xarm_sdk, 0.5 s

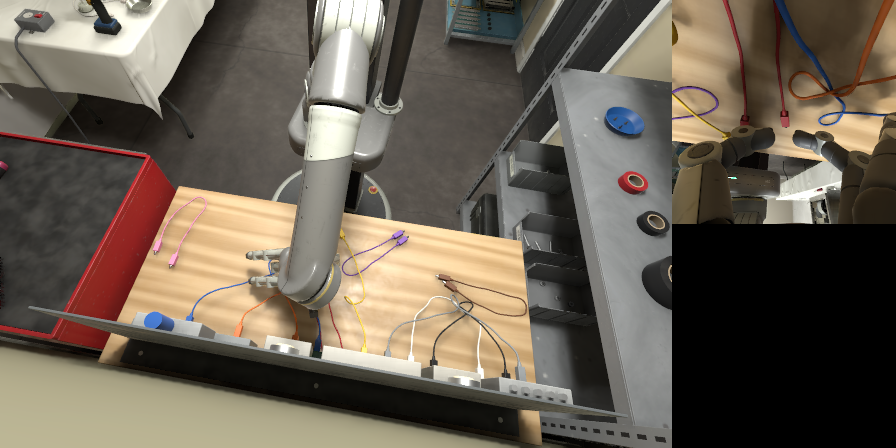R 496 80 894, -39 -22 -89, 44 -90 3, 20, tips 0 -23 158, 30 125 157, 0 21 160, -30 125 157. Base. Camera 760 216 1666, -45 -11 -89, -30 95 3
arm.set_servo_cartesian([496.2, 79.7, 894.1, 178.1, 26.5, 25.2])
arm.set_gripper_position(114)
arm.move_thumb(0.0, -23.0, 157.9)
arm.move_index(30.3, 124.6, 157.0)
arm.move_middle(0.0, 20.7, 159.6)
arm.move_ring(-30.3, 124.8, 156.8)
base.move(0.0, 0.0, 0.0)

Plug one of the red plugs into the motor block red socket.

arm.set_servo_cartesian([497.4, 80.3, 888.8, 178.0, 25.9, 25.4])
arm.move_thumb(0.0, -22.9, 157.9)
arm.move_index(30.3, 124.8, 157.4)
arm.move_middle(0.0, 21.5, 159.2)
arm.move_ring(-30.3, 125.3, 156.5)
base.move(0.2, 0.0, 0.0)
